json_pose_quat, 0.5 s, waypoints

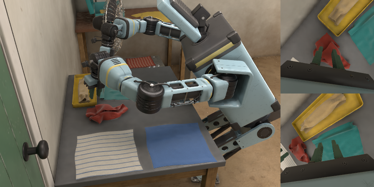R 651 -105 890, 20 22 -95, -9 -97 -24, 28. L 656 145 869, 24 -16 -96, -74 -67 -7, 29. Base. Camera 382 1228 1554, 4 -85 -53, -100 -4 -2
{"right": {"position": [0.651, -0.105, 0.890], "rotation": [0.116, -0.987, 0.059, -0.097], "gripper": 0.028}, "left": {"position": [0.656, 0.145, 0.869], "rotation": [0.024, 0.903, -0.403, 0.144], "gripper": 0.029}, "base": [0.000, 0.000, 0.000]}

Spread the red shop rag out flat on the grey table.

{"left": {"position": [0.679, 0.133, 0.847], "rotation": [-0.002, 0.978, -0.135, 0.159]}}
